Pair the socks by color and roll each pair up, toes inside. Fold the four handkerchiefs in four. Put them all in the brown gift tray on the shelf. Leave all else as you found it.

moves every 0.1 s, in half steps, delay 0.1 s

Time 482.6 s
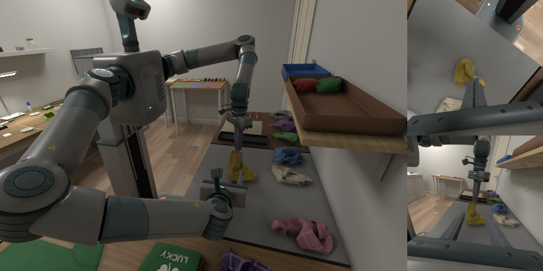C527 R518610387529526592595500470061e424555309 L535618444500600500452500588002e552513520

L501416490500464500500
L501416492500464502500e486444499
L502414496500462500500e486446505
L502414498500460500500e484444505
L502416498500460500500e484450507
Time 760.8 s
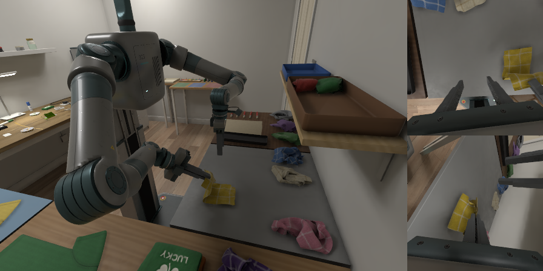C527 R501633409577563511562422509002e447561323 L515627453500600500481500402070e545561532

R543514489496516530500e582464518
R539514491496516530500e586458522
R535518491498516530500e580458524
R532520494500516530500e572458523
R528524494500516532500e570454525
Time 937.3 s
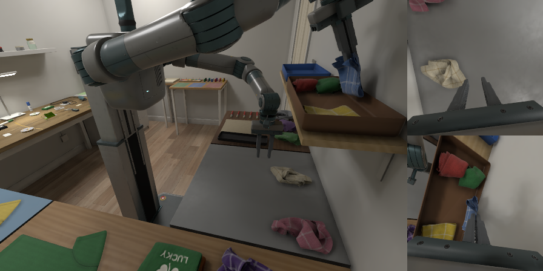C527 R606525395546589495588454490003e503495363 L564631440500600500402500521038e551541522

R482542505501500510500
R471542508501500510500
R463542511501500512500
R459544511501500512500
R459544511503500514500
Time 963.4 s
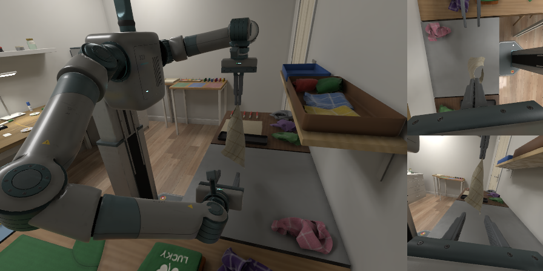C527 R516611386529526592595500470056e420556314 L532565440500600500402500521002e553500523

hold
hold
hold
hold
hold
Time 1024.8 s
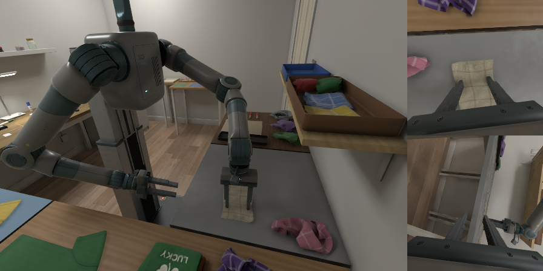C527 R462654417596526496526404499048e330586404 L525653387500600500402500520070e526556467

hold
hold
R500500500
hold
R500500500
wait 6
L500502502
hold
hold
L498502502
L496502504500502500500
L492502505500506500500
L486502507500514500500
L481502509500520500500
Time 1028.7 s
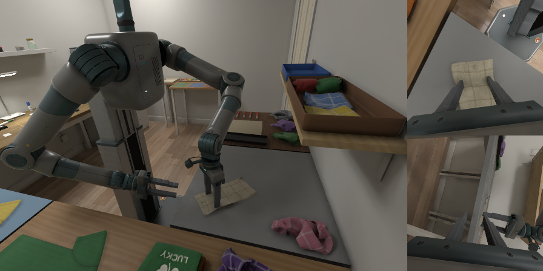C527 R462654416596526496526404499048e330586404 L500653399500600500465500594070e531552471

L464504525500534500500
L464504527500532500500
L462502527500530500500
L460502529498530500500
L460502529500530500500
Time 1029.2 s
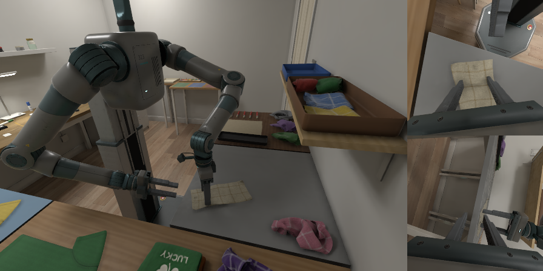C527 R462654416596526496526404499048e330586404 L493653404500600500489500599070e531551471

L460504531500530500500
L460504529500530500500
L460502529498530500500
L464502527500526502500
L468504524500524502500
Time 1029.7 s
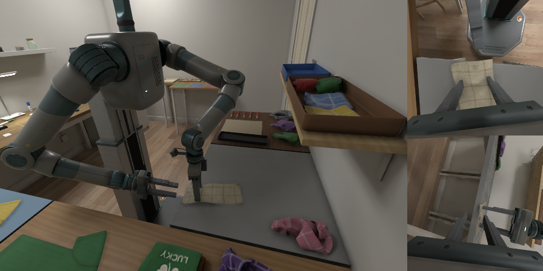C527 R462654416596526496526404499048e330586404 L484653410501600500512500599070e531550470

L475502518500518500500
L483502513498512500500
hold
hold
hold
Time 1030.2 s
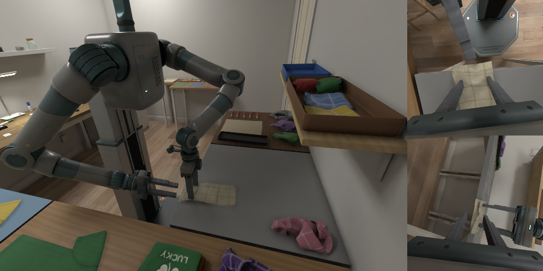C527 R462654416596527496526404499048e330586404 L480653412500600500522500597070e531550470

hold
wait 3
R500500502500500500503
R502500500500500500505
R502500498500500498500
R504498498
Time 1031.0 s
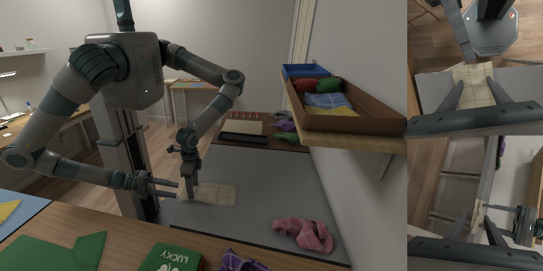C527 R462655416596526496526404499053e331586403 L480653412500600500522500597070e531550470

R510498499
R518498499
R526498500
R528498500
R530498500
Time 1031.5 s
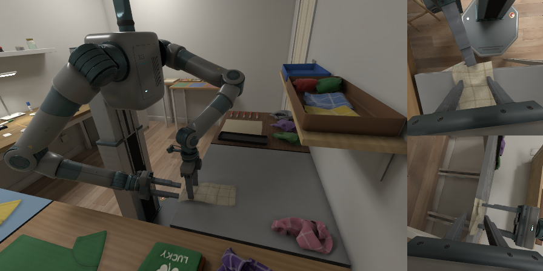C527 R466655415597526496526403499053e333589404 L480653412500600500522500597070e531550470

R528498500500500500495
R524498500
R518498501500500500488
R510496501
R504496502500500500488
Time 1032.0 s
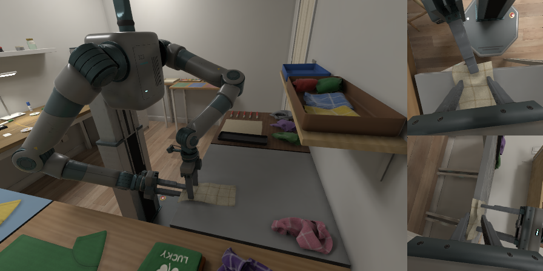C527 R471654415597526496526403499036e335592406 L480653412500600500522500597070e531550470

R500494502
R500494502500500500489
R500494502
R500494502
hold
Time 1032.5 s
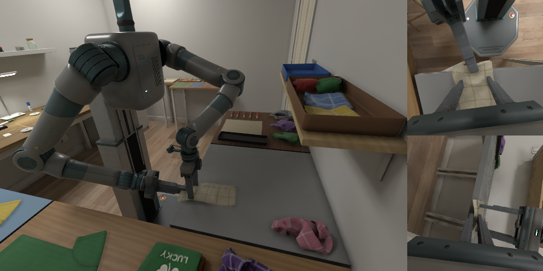C527 R472653415597526496526403499013e335592407 L480653412500600500522500597070e531550470

hold
hold
R498498502500500500495
hold
hold
R500498500500500500503
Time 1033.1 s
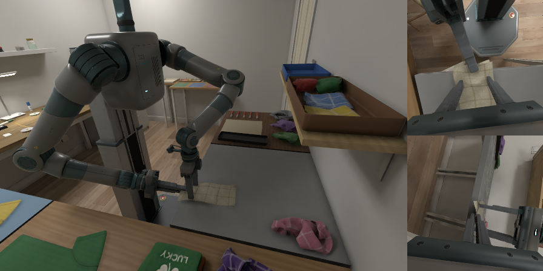C527 R472653415597526496526403499006e335592407 L480653412500600500522500597070e531550470

hold
hold
R498498502
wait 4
R500500502500500500495
hold
hold
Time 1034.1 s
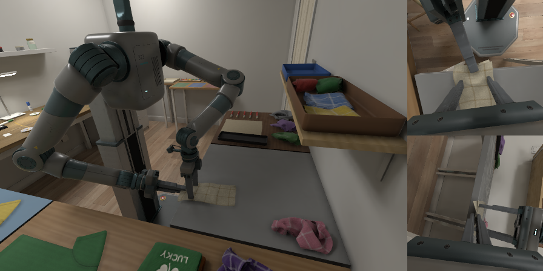C527 R472653415597526496526403499002e335592407 L480653412500600500522500597070e531550470

R498500502
hold
hold
R498500502498500500500 L498492504
L500480506
L507458514
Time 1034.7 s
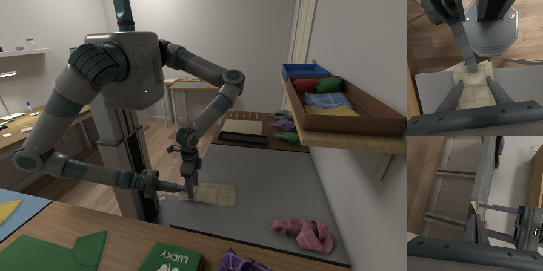C527 R472653415597525496525403499002e335592407 L480652412500600500522500597070e531549470

L516444523500500500500
L527438540
L538444555
L547450567
L549454573
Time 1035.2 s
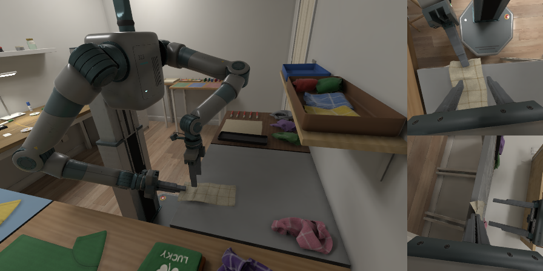C527 R472653415597525496525403499002e335592407 L487640421500600500522500597070e539540479

R500494502500498502500 L551454573
R504486502500494502500 L551456573
R508472499500486504500 L553464572
R512458497498480504500 L559470572
R518450497498476506500 L563478572
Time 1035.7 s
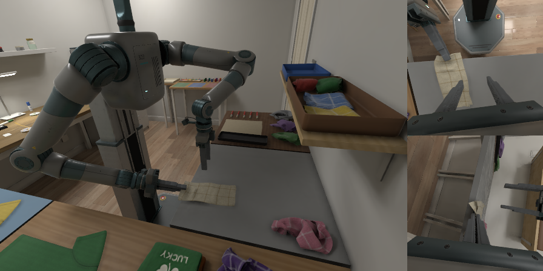C527 R473649415596527503527404501002e334590403 L499632437500600499522501597070e549530497

R524448496499474508500 L567482569e526460584
R528450496499472508500 L565486568e522464585
R532454496499472510500 L561486562
R536458495497472510500 L548490549
R538462493497474512500 L532492534
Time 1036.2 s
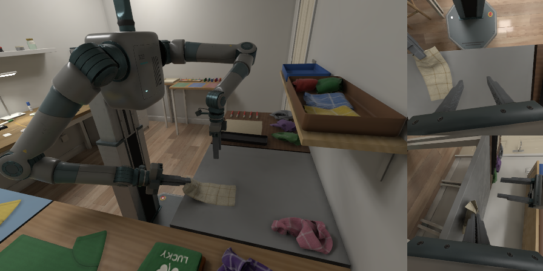C527 R479639414591535522534406509002e337590390 L513628451500600500522500597070e553523515

R542466493495478514500 L517494519
R545472491495484516500
R550478492493488519500e563558512
R549482490491492521500
R549486490491494521500
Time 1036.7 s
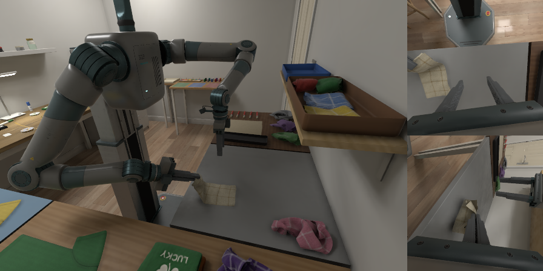C527 R490633412583547532543412517002e349600387 L515628453500600500522500597070e554522518

R549490490492498523500
R549496490492502525500
R547502491492508525500
R545508491492514527500
R545510491490516527500
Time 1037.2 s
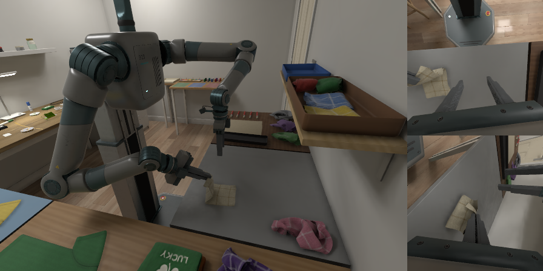C527 R501633409573563526559422521002e369613391 L515628453500600500522500597070e554522518

R544512493490518529500
R542512493492518527500
R532512494494516523500
R522508496495512518500
R520502503497508512500e559502450
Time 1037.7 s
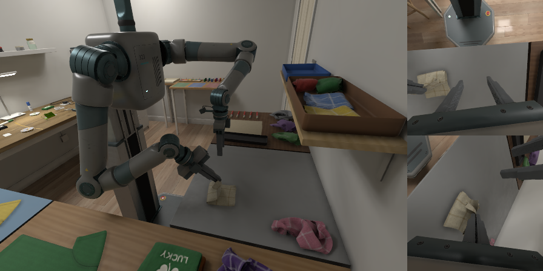C527 R509636407563577514575436516002e390621398 L515628453500600500522500597070e554522518

R516502503499508510500e554476360
R514506501499508512500e571444284
R508516493499512516500e592418269
R507520489499514518500e594430333
R509522489499516520500e585462422
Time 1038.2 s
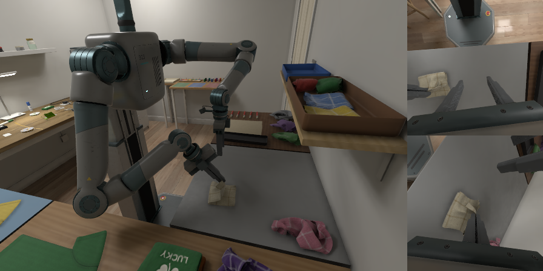C527 R513638407556583507582444511002e407610362 L515628453500600500522500598070e554522518

R514522495502518522500e574496495
R518520499500522524500
R520522499498522526500e580512530
R518522499498520528500e587500516
R516524499500518528500e586488500
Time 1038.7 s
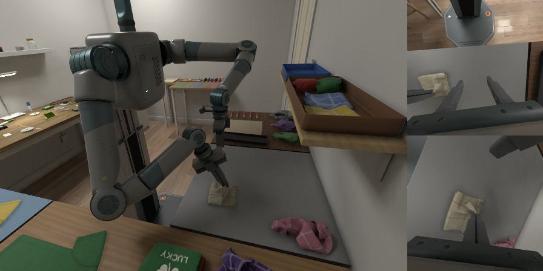C527 R517643406542591500591458499002e419611363 L515628453500600500522500597070e554522518

R512524497502518528500e582480490
R510524499504516530500e577476488
R508522499504516530500e575474489
R508522499504514528500e569472489
R504520500502512524500e557476488
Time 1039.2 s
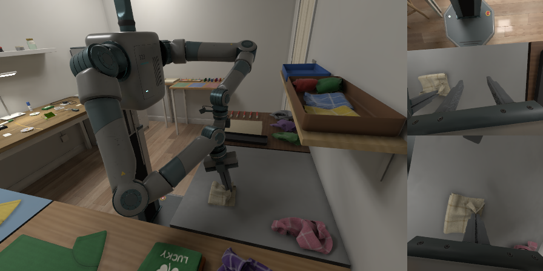C527 R520649405518598497597482485002e440606361 L515628453500600500522500597070e554522518

R504514500501508516500e543480489
R502508500501506510500e526486492
hold
R498500500
hold
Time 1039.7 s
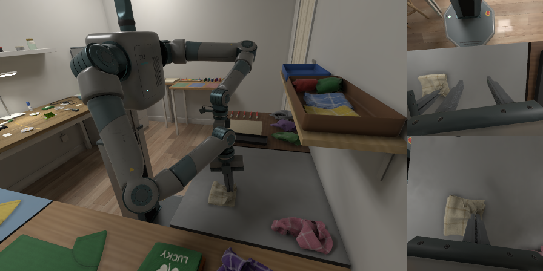C527 R520651405510599497598490480002e446603360 L515628453500600500522500597070e554522518

hold
R498496500502500504500
R498494500503500510500e525484490
R498488500503500518500e545470485
R498482500506498524500e559460480
R498478502506500530500e565456483
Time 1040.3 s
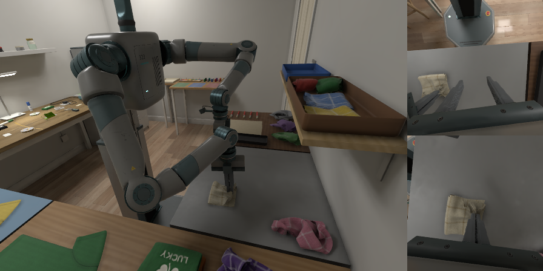C527 R520650405503600499598496481002e451599358 L515628453500600500522500597070e554522518

R498478502508500531500e565454485
R498478502508500531500e565452487
R498482502508500529500e561452490
R498486500506500530500e560454494
R498492500506500530500e558456500
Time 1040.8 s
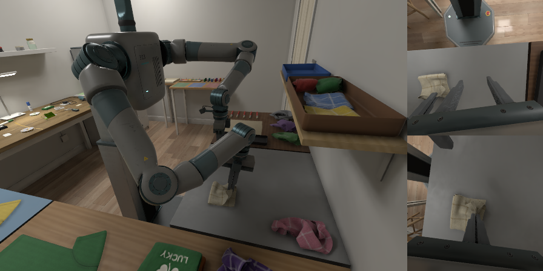C527 R520646405480598504596520481002e465589355 L515628453500600500522500597070e554522518

R500496500506500530500e557458506
R500500500506500530500e555460510
R500502500506500528500
R500506500504500524500e543476519
R502514500503500516500
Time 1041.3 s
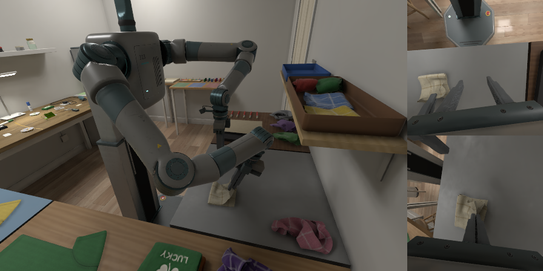C527 R520646405458590508589543483002e475581357 L515628453500600500522500597070e554522518

R504520500e523486508
R502522500e514488503
R502516500e512486499
R500508500
hold
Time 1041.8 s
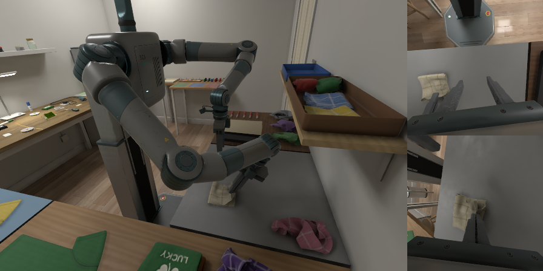C527 R521650405454588509587547483002e479579358 L515628453500600500522500597070e554522518

hold
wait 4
R496498502
hold
hold
hold
